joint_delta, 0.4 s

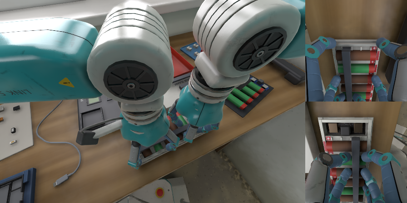R joints 50 34 -82 118 52 -86 -59, 276 -108 32, 1 0 -100, -90 44 -1, 28, tips 0 -20 123, 21 0 123, 0 21 123, -20 0 123. L joints 48 12 -78 103 -134 93 159, 259 -9 25, 1 -2 -100, 45 89 -2, 87, tips 0 50 123, 50 0 123, 0 -50 123, -50 0 123. Torso joints 506. Base. Head -7 53. Camera 149 -8 311, 59 -7 -80, -12 -99 0

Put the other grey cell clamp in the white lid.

R500500500499500501499488t500506500i495500500m500495500r504500500 L500491491482498503500506t500500499i499500500m500495501r499500500 B500500500
